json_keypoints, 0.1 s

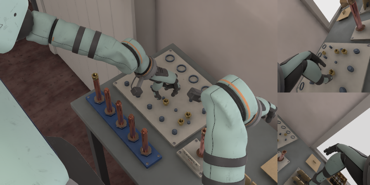R 449 -130 269, 0 0 -100, 100 0 0, 81, tips 13 -10 103, 18 89 104, 3 90 105. L 492 180 40, 0 0 -100, -92 39 0, 16, tips 13 -19 104, 13 -60 105, 5 -36 62. Base. Camera 2 -404 998, 35 52 -78, 80 -61 -4
{"right": {"points": [448.9, -130.1, 389.0, 398.3, -130.3, 269.1, 498.9, -130.4, 268.8], "thumb": [12.6, -10.3, 103.3], "index": [17.8, 89.0, 104.3], "middle": [3.4, 89.6, 105.3]}, "left": {"points": [492.4, 180.2, 160.0, 475.6, 187.2, 40.0, 509.0, 172.9, 40.0], "thumb": [12.5, -19.3, 104.1], "index": [12.8, -60.0, 105.2], "middle": [5.1, -36.3, 62.0]}, "base": [0.0, 0.0, 0.000]}

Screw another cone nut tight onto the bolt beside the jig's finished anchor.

{"right": {"points": [448.7, -130.0, 389.0, 398.2, -130.2, 269.1, 498.8, -130.3, 268.9]}, "left": {"points": [493.0, 180.5, 158.7, 476.3, 187.9, 38.7, 509.3, 172.8, 38.7], "thumb": [12.4, -19.2, 104.1], "index": [12.5, -60.2, 104.8], "middle": [4.9, -36.6, 62.3]}, "base": [-0.1, 0.0, 0.000]}
